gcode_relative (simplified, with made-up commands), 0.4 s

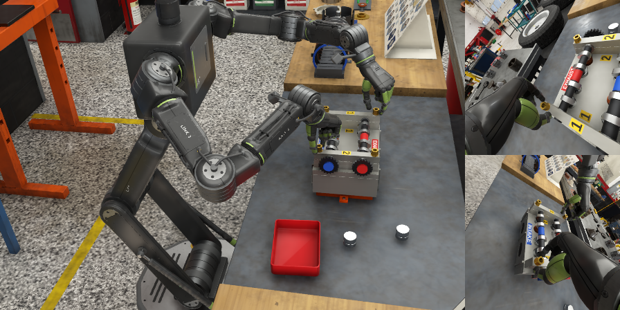R 449 -110 168, 0 -2 -100, 40 91 -1, 13, tips 16 27 124, 15 67 125, 7 44 69, -9 40 61, -21 39 55. L 595 109 170, -1 1 -100, -81 58 1, 15, tips 15 -26 124, 15 -69 125, 7 -43 70, -10 -40 63, -21 -39 57. Base. Camera 560 -1371 1026, -23 79 -57, 97 22 -7

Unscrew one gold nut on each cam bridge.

T1 G91 G1 X0.2 Y1.0 Z0.2 A0.0 B0.0 C-39.2 S7.9
T1 M100 (thumb) -0.8 4.3 0.0
T1 M100 (index) 0.1 -4.7 0.0
T1 M100 (middle) -0.2 -0.8 4.7
T1 M100 (ring) -0.1 0.2 4.7
T1 M100 (little) -0.3 -0.2 1.9
T2 G91 G1 X1.7 Y1.0 Z-0.8 A0.0 B0.0 C-38.6 S9.1
T2 M100 (thumb) 0.2 -4.2 0.0
T2 M100 (index) 0.2 4.3 -0.5
T2 M100 (middle) 0.1 0.1 3.4
T2 M100 (ring) 0.1 0.2 2.2
